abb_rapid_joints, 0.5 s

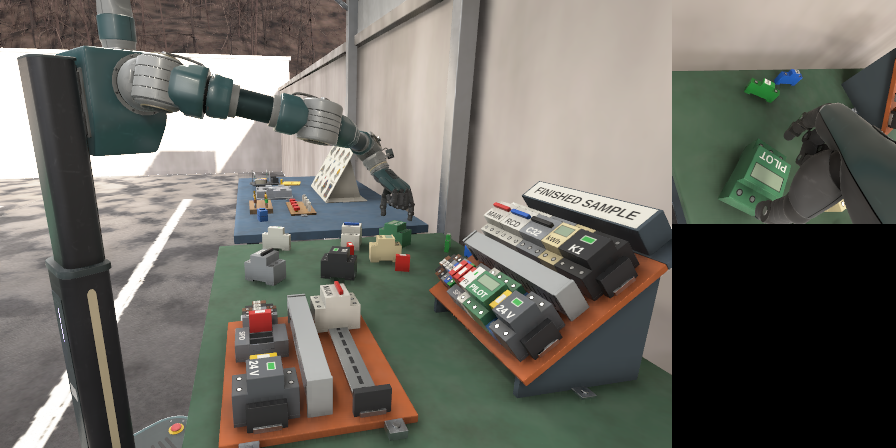R joints 75 35 -89 56 49 -90 112, 659 -355 93, -1 0 -100, 6 -100 0, 52, tips 15 1 124, 15 92 126, 6 44 74, -10 40 66, -22 39 59. Torso joints 804. Base. Camera -340 -1033 390, 71 66 -27, 68 -73 0
MoveAbsJ [74.6,35.1,-88.9,56.0,48.8,-90.1,112.1], vmax, fine, tool0;
g_MoveTo 51.7;
Set_thumb [15.4,1.0,124.4];
Set_index [15.4,91.8,125.8];
Set_middle [6.4,43.7,73.8];
Set_ring [-10.1,40.3,65.8];
Set_little [-21.6,39.1,59.5];
Set_torso [803.6];
Set_base [0.0,0.0,0.0];

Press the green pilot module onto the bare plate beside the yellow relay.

MoveAbsJ [73.5,34.9,-88.7,55.5,48.4,-88.8,112.7], vmax, fine, tool0;
g_MoveTo 42.6;
Set_thumb [15.4,9.5,124.4];
Set_index [15.4,85.3,125.8];
Set_middle [6.4,43.9,73.4];
Set_little [-21.3,39.1,59.5];
